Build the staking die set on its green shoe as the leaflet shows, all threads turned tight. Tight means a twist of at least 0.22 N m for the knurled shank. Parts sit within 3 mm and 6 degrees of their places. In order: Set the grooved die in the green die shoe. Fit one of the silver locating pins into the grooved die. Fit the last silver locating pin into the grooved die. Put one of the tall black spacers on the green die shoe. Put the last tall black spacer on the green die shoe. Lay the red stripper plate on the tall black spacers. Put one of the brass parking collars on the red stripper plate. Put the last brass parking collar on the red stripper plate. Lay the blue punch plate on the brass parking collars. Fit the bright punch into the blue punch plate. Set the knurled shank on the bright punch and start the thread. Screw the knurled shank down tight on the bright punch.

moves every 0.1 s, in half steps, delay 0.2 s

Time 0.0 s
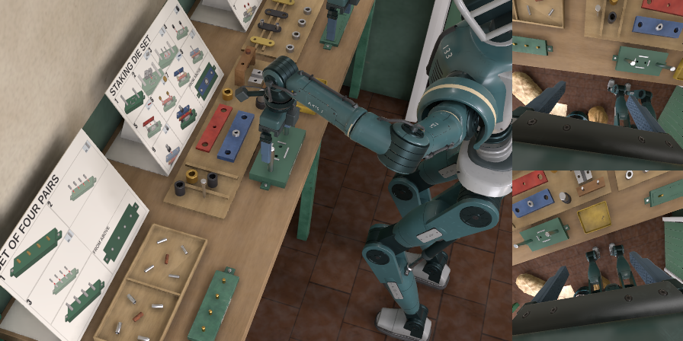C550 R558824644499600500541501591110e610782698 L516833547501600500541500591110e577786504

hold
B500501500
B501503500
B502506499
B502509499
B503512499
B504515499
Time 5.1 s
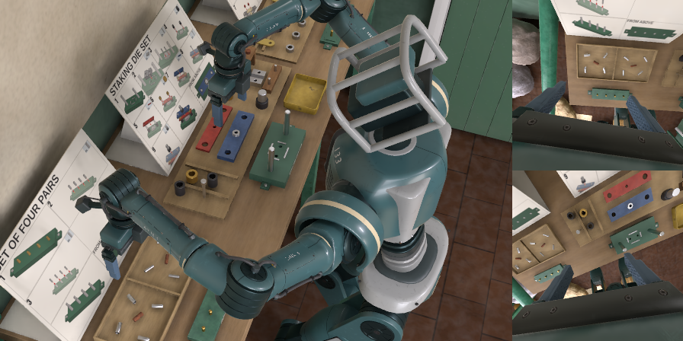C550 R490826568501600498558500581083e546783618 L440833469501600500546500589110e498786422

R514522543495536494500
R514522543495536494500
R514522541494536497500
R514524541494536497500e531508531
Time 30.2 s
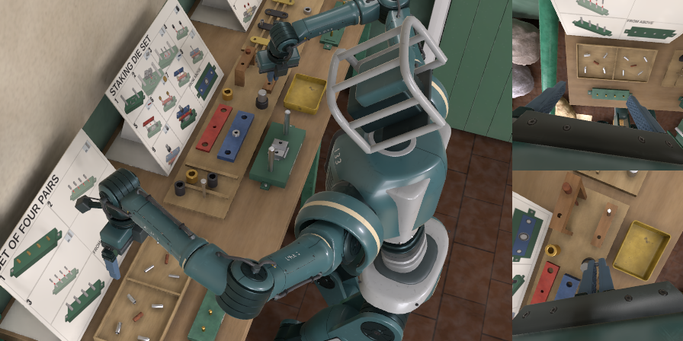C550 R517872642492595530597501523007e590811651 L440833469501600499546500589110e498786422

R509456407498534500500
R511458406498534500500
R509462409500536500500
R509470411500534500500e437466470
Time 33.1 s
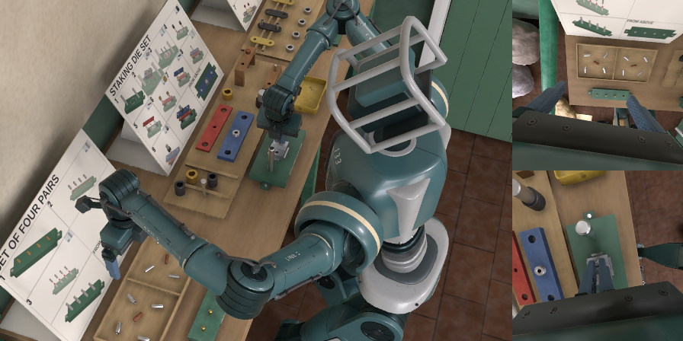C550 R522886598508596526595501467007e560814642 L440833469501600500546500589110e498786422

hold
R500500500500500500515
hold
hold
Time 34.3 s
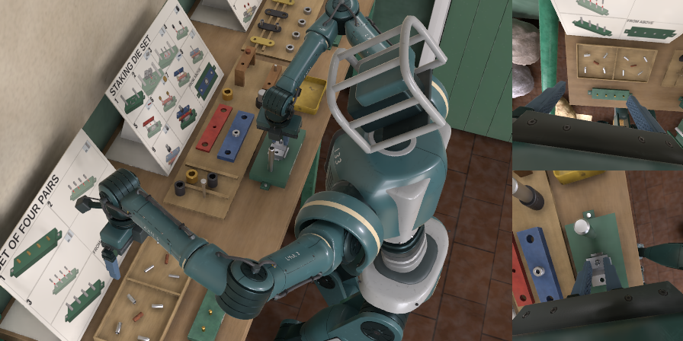C550 R522887598508596526595501467022e560814642 L440833469501600500546500589110e498786422

R498480500
R498458500
R500430502498500500500
R501414510498500500504
R499418532494500503500
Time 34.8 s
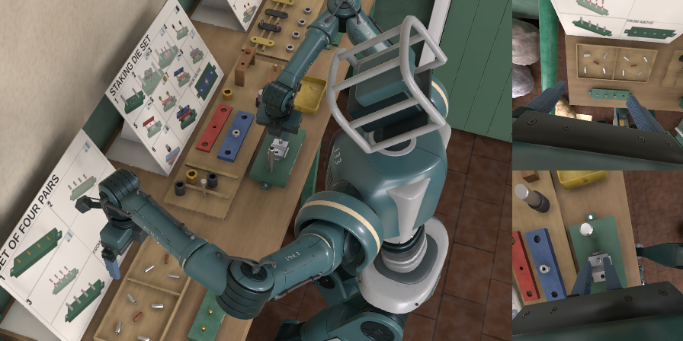C550 R521878598508596526595501467022e562810643 L440833469501600500546500589110e498786422

R498436559488500503500
R498468583482500504500
R499498595480500506500
R500514599480500506500
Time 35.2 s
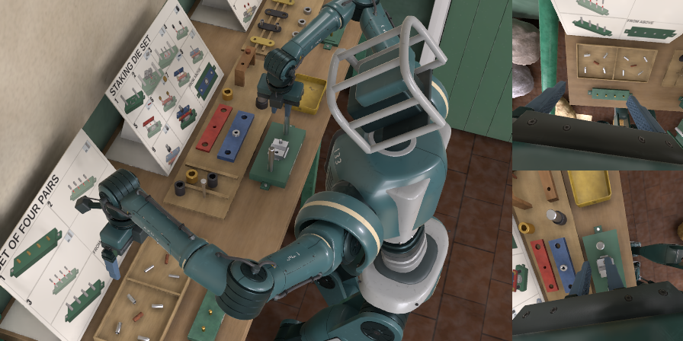C550 R521864610505598517595501468026e576807648 L440833469501600500546500589110e498786422

R498518601480500506500e574526515
R498520601481500508500e561520508
R498522601481500508500
R500522600480500506500
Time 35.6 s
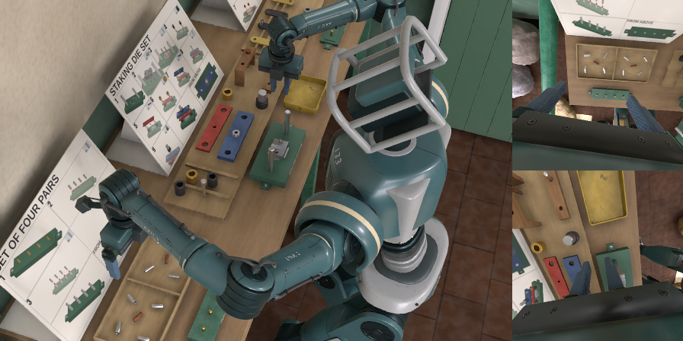C550 R521868632500600502594500467026e593813652 L440833469501600500546500589110e498786422

R500520600480500506500
R498518601481498508500
R498518599481498508500
R499520591482500506500
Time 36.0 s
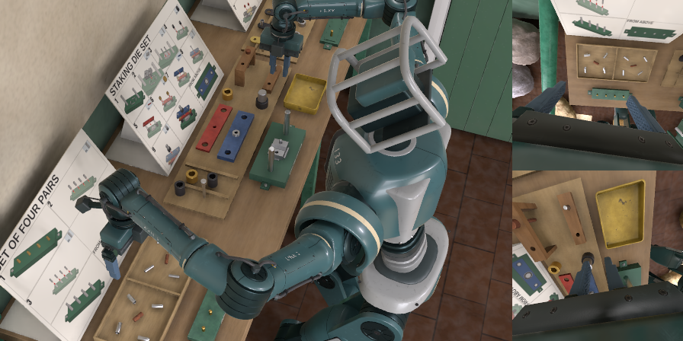C550 R521872654495599486595500468026e598817652 L440833469501600500546500589110e498786422

R498520585484500506500
R497524573486500505500
R498528559488500503500
R499532534
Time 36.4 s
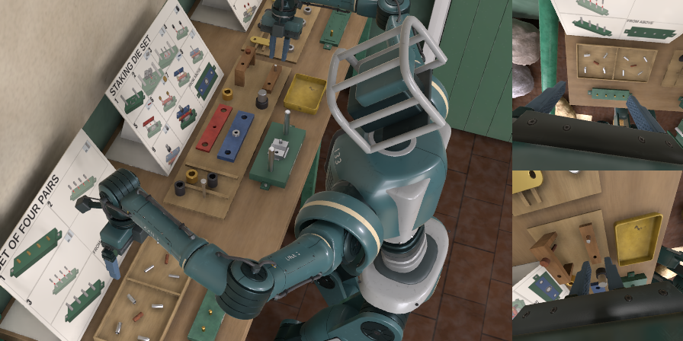C550 R521877672491596473595500468026e592820652 L440833469501600500546500589110e498786422

R499532514498500502500
R500520504
hold
hold
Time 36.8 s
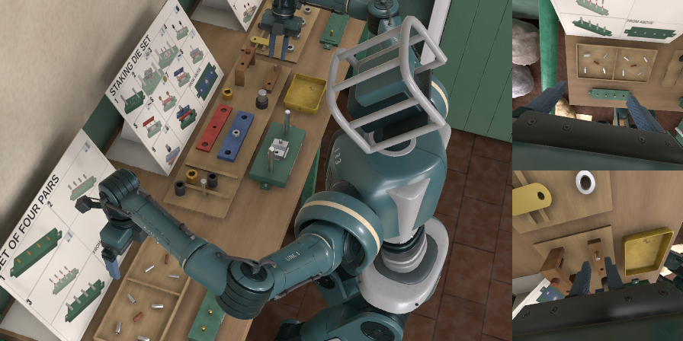C550 R521883677490595470595500468026e588823652 L440833469501600500546500589110e498786422

hold
R500510496
R497522492
R497528490e500502500
R497528490
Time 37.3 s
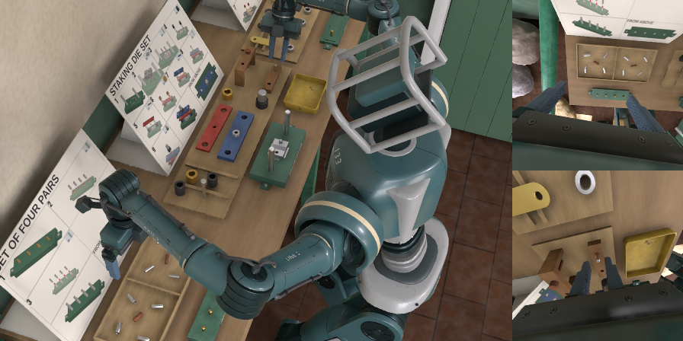C550 R520885676490595470595500468026e589824652 L440833469501600500546500589110e498786422

R497522492
R497516494
R500508496
hold
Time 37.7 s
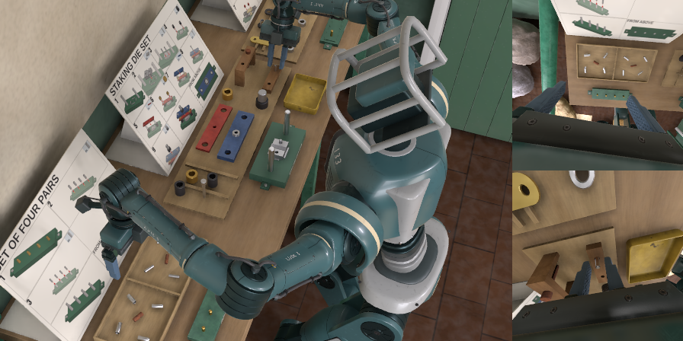C550 R520890674489595470595500468026e588824652 L440833469501600500546500589110e498786422

hold
R500500500500500498474
hold
hold
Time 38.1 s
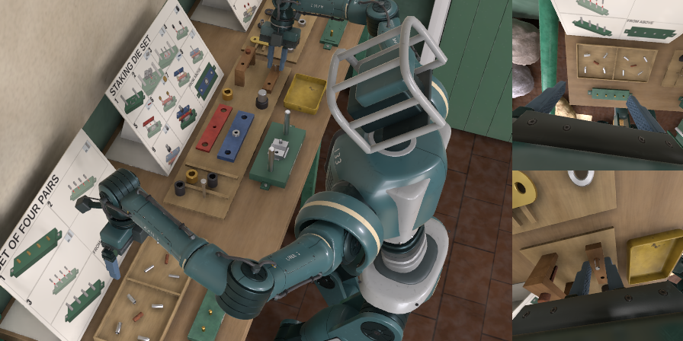C550 R520890674490595470595500468024e588825652 L440833469501600500546500589110e498786422

hold
hold
hold
hold
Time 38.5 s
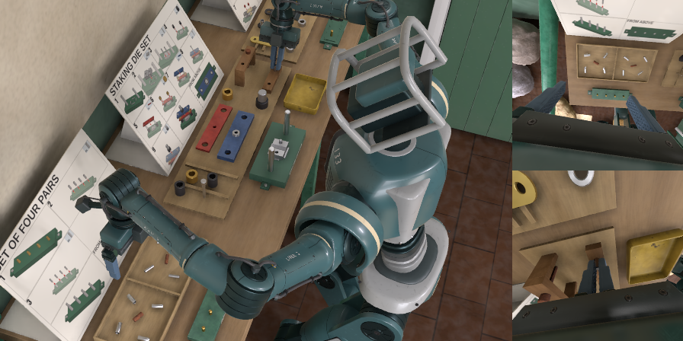C550 R520890674490595470595500468007e588825652 L440833469501600500546500589110e498786422

hold
R500486500
R500470500
R498450498
R495438490
R491432465
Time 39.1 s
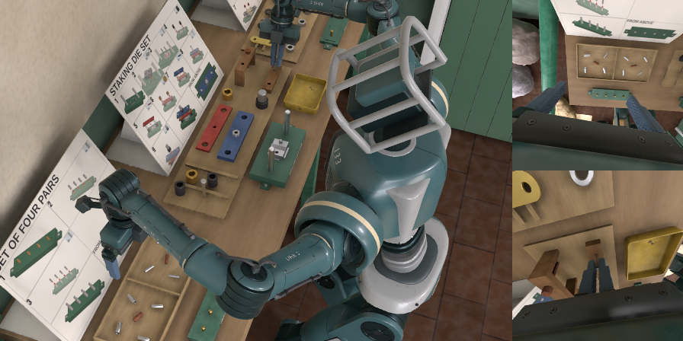C550 R519884674490595470595500468007e589822652 L440833469501600500546500589110e498786422

R484436437
R478458416
R473482404500500502500
R474496398e508490499
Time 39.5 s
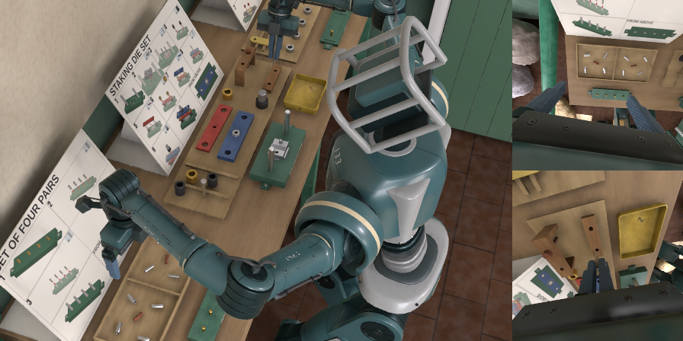C550 R516872662490595471595500468007e592818652 L440833469501600500546500589110e498786422

R480502395
R486504393
R490504394
R498504396
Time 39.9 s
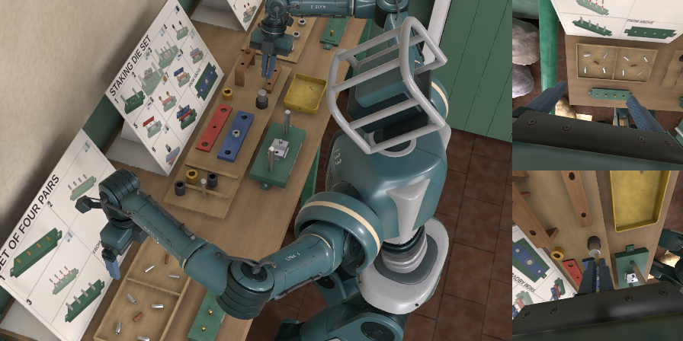C550 R512872639490595471595501468007e592817652 L440833469501600500546500589110e498786422

R504502395
R512502394
R518504396e490492499
R523504401e488492499
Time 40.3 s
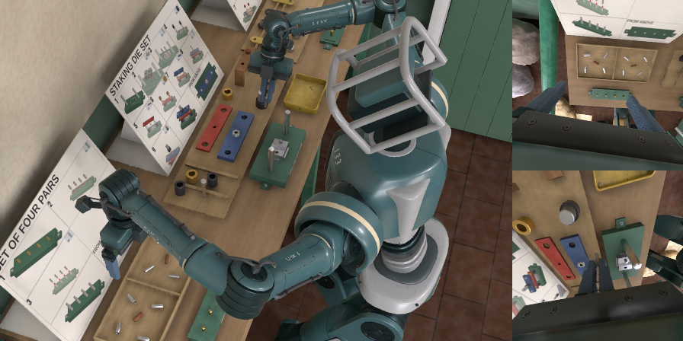C550 R512872616490595471595501468007e590817652 L440833469501600499546500589110e498786422

R523504409e486494499
R522510419498500500500e482498498
R518516434
R512522455
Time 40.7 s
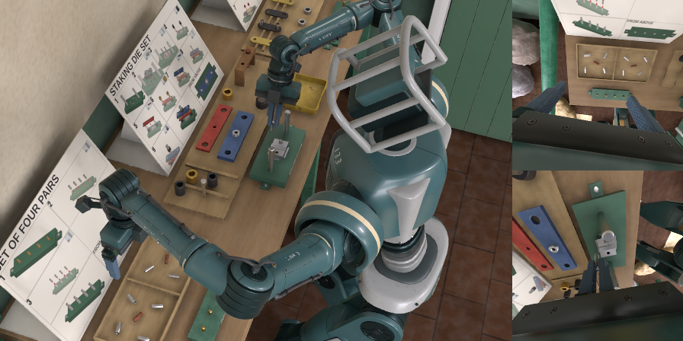C550 R517874596489595471595501468007e587816651 L440833469501600499546500589110e498786422

R506524475
R503516492
hold
hold
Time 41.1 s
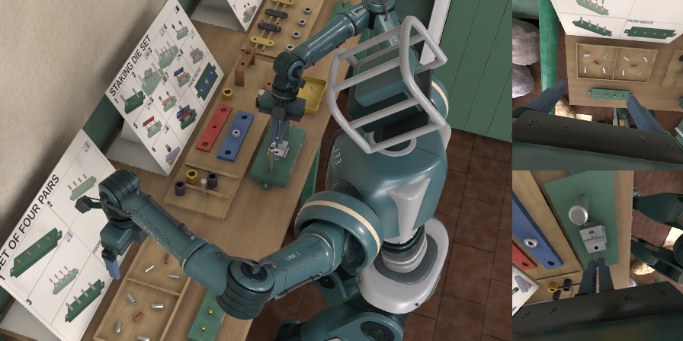C550 R519878589489595471595501468007e584817651 L440833469501600500546500589110e498786422

hold
R498506502
R498512502500498502500
R500516500
R502516500
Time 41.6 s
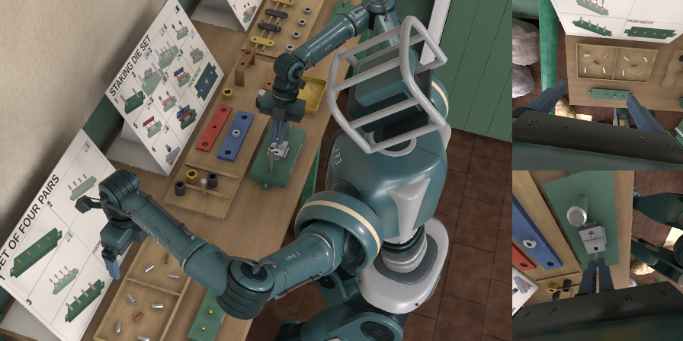C550 R519879590489595471595501468007e584818651 L440833469501600500546500589110e498786422

R500514500
R500514500
R500512500
R500512500
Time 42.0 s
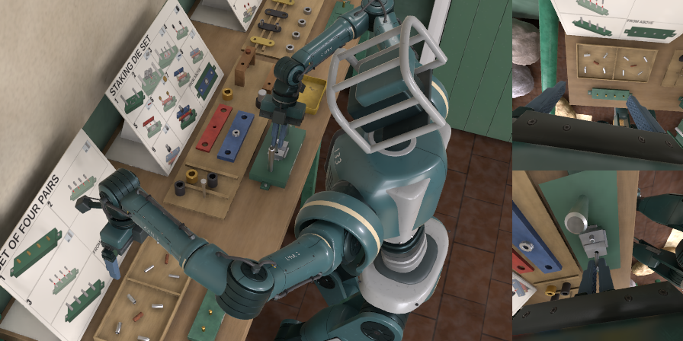C550 R519882590489595471595501469007e584819651 L440833469501600500546500589110e498786422

R500516500
R500518500
R500512500
hold
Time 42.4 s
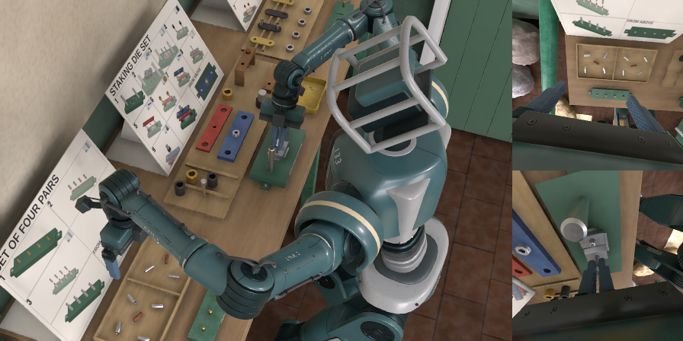C550 R519886590489595471595501469007e583821651 L440833469501600500546500589110e498786422

hold
hold
R500500500500500500515
hold
hold
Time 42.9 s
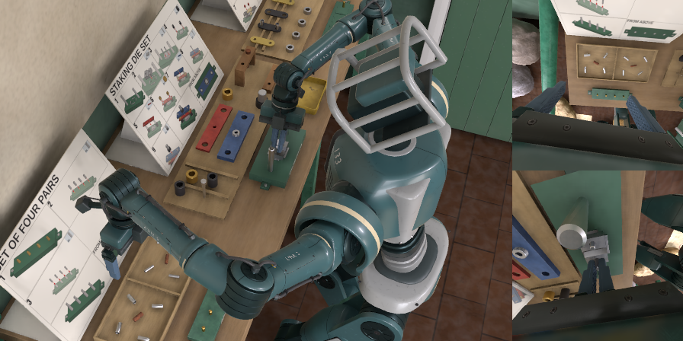C550 R519887590489595471595501469007e583821651 L440833469501600500546500589110e498786422

hold
hold
hold
hold
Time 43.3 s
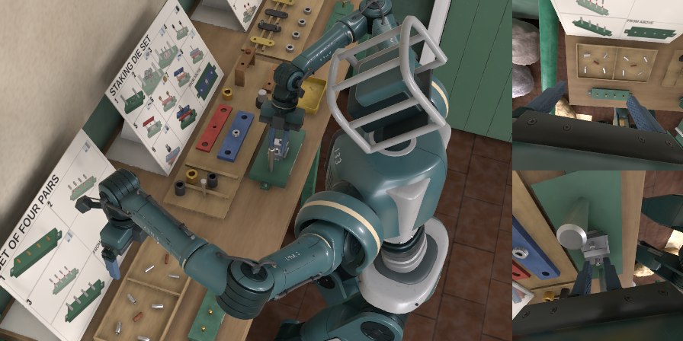C550 R519887590489595471595501468022e583821651 L440833469501600500546500589110e498786422

hold
hold
hold
hold
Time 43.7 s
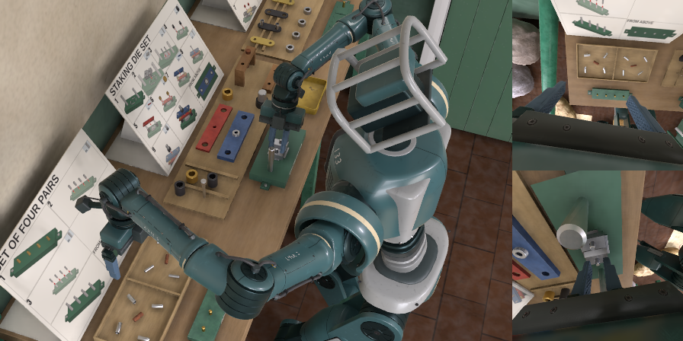C550 R519887590489595471595501468022e583821651 L440833469501600500546500589110e498786422

R498480500
R492464501502500500524
R464460500506500497500e461470490
R431468497512500495500e424470479
R407480493516500494500e396476464
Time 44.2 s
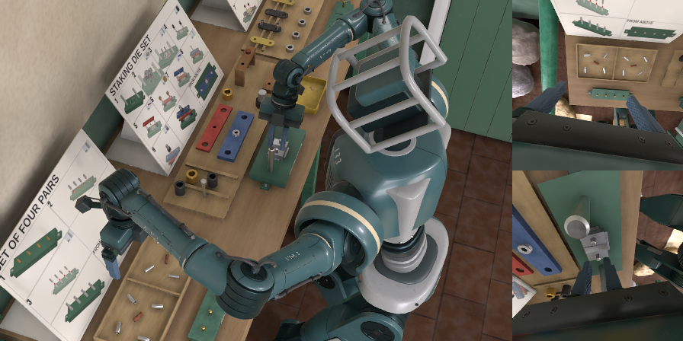C550 R517882590489595472595502469030e580817650 L440833469501600500546500589110e498786422

R398490486518500494500
R399494470520500494500
R405494453520502494500
R418496438518502494500
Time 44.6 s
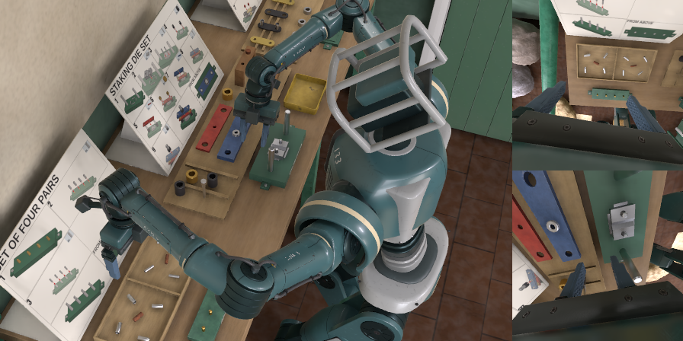C550 R497878587494598483595500469046e557813640 L440833469501600499546500589110e498786422

R431498430518500494500
R445504435516500496500
R459514446512500499500
R477526468506500499500
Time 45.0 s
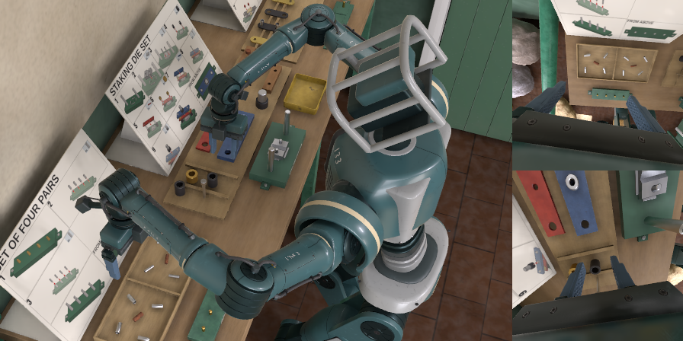C550 R480877574499600496595499468046e536811622 L440833469501600499546500589110e498786422

R491530487502500500500
R498520498
hold
hold
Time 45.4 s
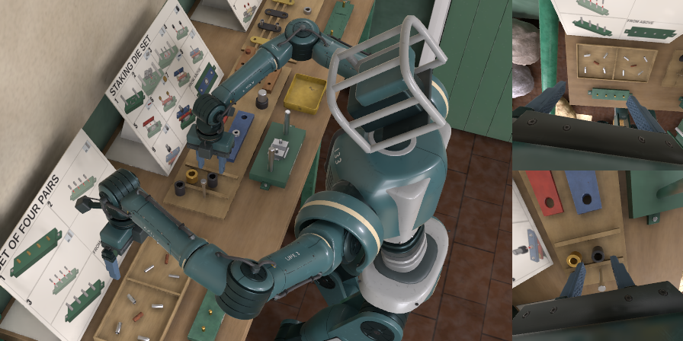C550 R476882568500600500595500468046e532814616 L440833469501600499546500589110e498786422

hold
R502516500
R502532500
R502542498e495514494
R500542498
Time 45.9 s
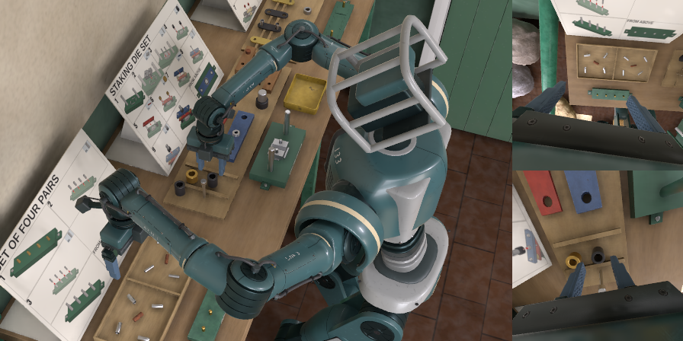C550 R476884568500600500595500468046e532816616 L440833469501600500546500589110e498786422

R500532500
R500522502
R500512500
hold
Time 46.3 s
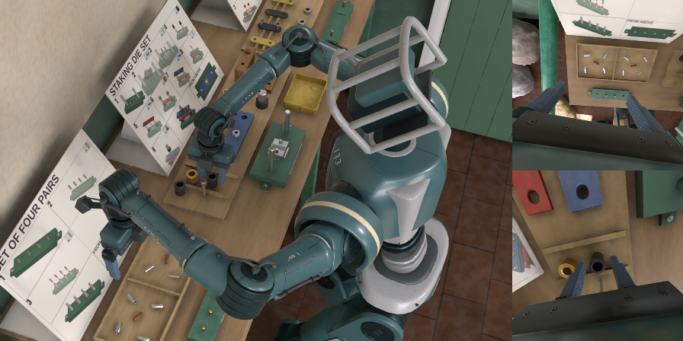C550 R476892568500600500595500468046e531819615 L440833469501600500546500589110e498786422

hold
R500500500500500500460
R500500500500500500460
R500500500500500500460
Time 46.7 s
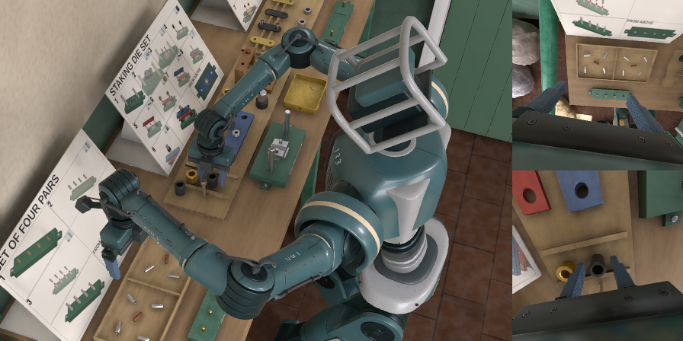C550 R476893568500600500595500468045e531819615 L440833469501600500546500589110e498786422

R500500500500500500464
hold
hold
hold
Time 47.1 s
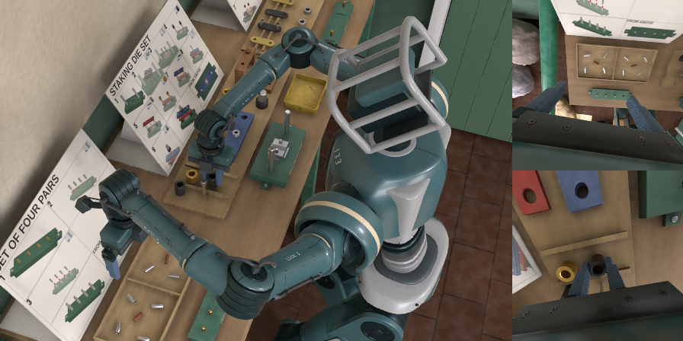C550 R476893568500600500595500468027e531819615 L440833469501600500546500589110e498786422

hold
R500482500
R504462500
R514438503
R527422509
R548420513
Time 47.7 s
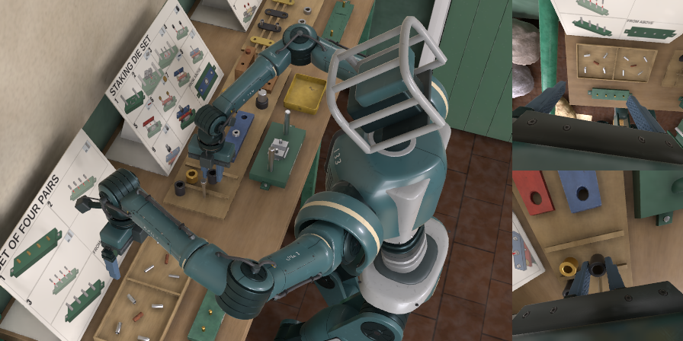C550 R478886568500600500595500468027e532815617 L440833469501600500546500589110e498786422

R566428518
R581440522
R589452524
R589460524
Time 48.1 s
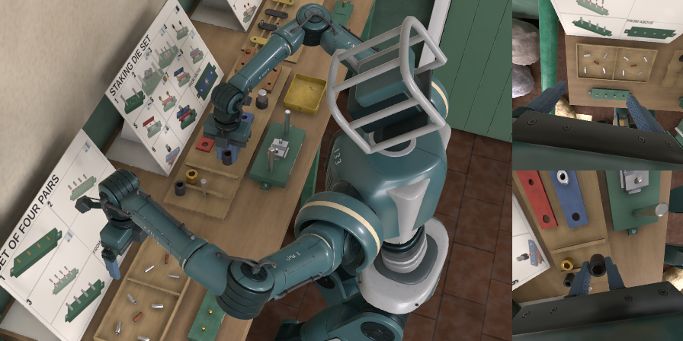C550 R491870572499600500595501468027e542805626 L440833469501600500546500589110e498786422

R583466522500500500500
R574476519e553478533
R564486516
R541502510
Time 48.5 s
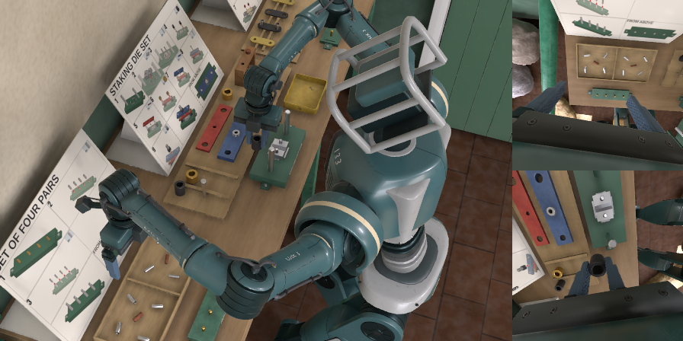C550 R509863576498600500595502468027e555800636 L440833469501600500546500589110e498786422

R520514504
R506514501
hold
R500500500
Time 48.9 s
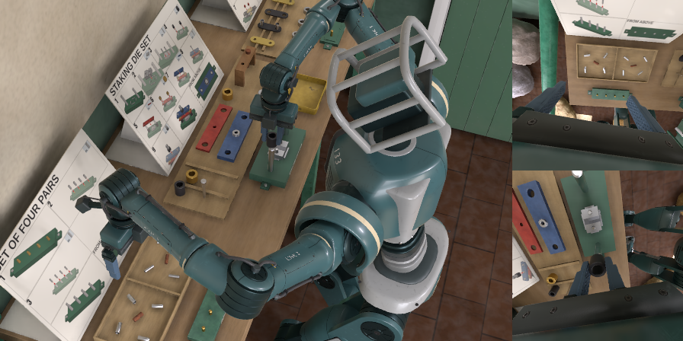C550 R515864578499600500595501468027e559800638 L440833469501600500546500589110e498786422

hold
R500500500
R500504500
R500508500
R500510500498500500500
R500510500
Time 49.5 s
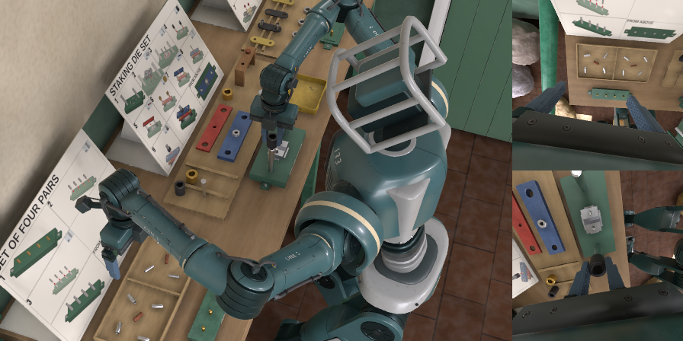C550 R515865578499600500595501468027e558801638 L440833469501600500546500589110e498786422

R502510500
R502510498
R500512498
R500518500
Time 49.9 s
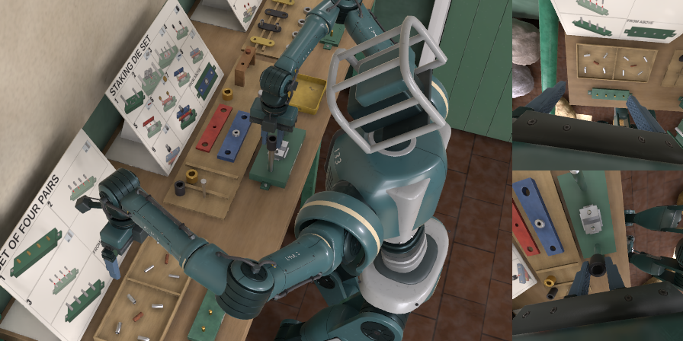C550 R515867578499600499595501468027e558802639 L440833469501600500546500589110e498786422

R500530500
R500540500
R500546500
R500546500
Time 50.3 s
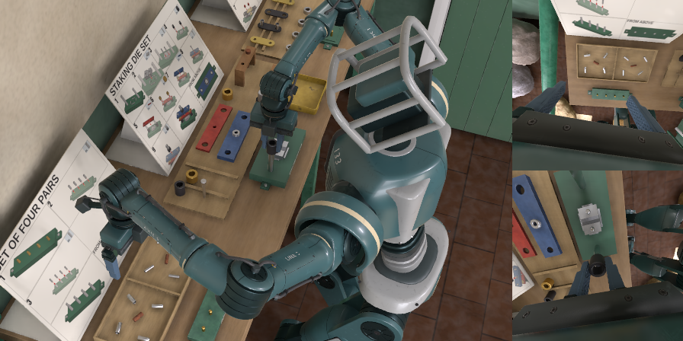C550 R515873577499600499595501468027e557806639 L440833469501600500546500589110e498786422

R502548500
R500546500
R500538500
R500530500e491510495
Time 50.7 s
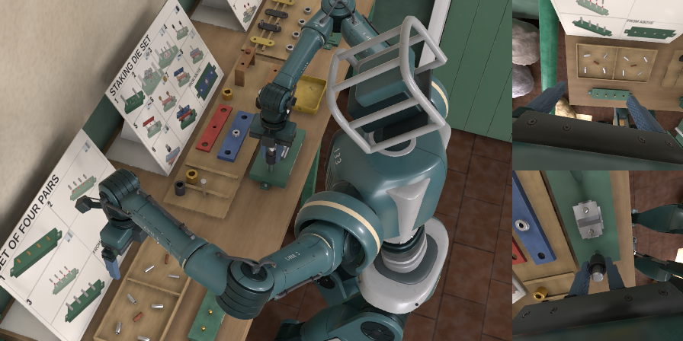C550 R515883577499600499595501468027e555811639 L440833469501600500546500589110e498786422

R500522500
R500514500
hold
hold
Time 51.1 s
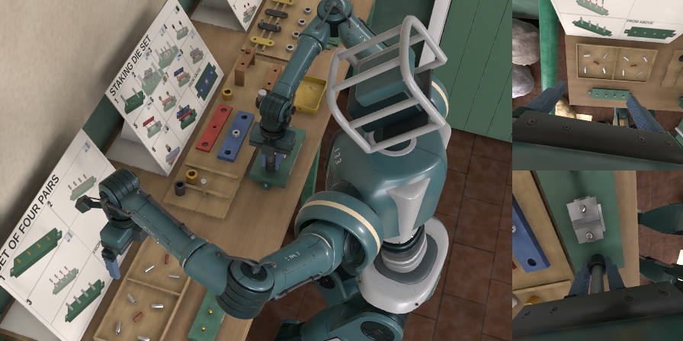C550 R515889577499600499595501468027e554813639 L440833469501600500546500589110e498786422

R500504502500500500515
hold
R500502500
hold
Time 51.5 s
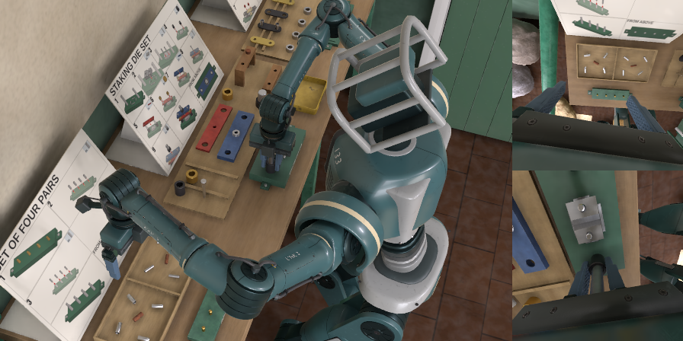C550 R515890578499600499595501468036e554813639 L440833469501600500546500589110e498786422

hold
hold
R500480500
R500456500
